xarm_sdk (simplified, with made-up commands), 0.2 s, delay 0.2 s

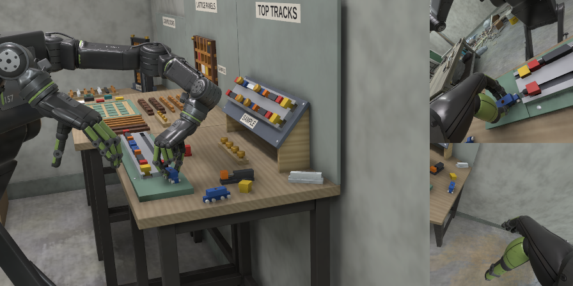R 501 -320 205, 0 1 -100, 96 29 0, 96, tips 15 -12 123, 21 106 124, 4 106 125, -13 107 122, -28 104 102. L 477 85 46, -2 -2 -100, 69 72 -3, 15, tips 15 -31 124, 23 -61 125, 5 -61 125, -10 -43 56, -22 -42 51. Base. Camera 1094 -1170 516, -35 89 -28, 94 35 -6
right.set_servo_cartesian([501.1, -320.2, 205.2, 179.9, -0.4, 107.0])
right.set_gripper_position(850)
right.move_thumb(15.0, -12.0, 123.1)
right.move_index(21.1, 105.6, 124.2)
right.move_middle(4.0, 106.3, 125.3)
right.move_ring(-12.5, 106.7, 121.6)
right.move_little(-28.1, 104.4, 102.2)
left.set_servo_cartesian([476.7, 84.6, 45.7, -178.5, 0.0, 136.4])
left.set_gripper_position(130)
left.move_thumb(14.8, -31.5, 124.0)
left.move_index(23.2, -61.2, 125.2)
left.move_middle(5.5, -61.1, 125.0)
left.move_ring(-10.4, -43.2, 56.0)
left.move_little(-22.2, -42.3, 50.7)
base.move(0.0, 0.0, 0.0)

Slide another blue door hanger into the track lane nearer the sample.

right.set_servo_cartesian([501.3, -320.1, 205.1, 180.0, -0.4, 107.0])
left.set_servo_cartesian([473.0, 90.7, 45.7, -178.5, -0.1, 135.9])
left.set_gripper_position(0)
left.move_thumb(16.3, -50.6, 117.7)
left.move_index(22.5, -51.5, 122.1)
left.move_middle(5.3, -52.0, 121.0)
left.move_ring(-10.8, -42.7, 55.7)
left.move_little(-21.8, -42.3, 50.6)
base.move(0.1, 0.1, 0.0)
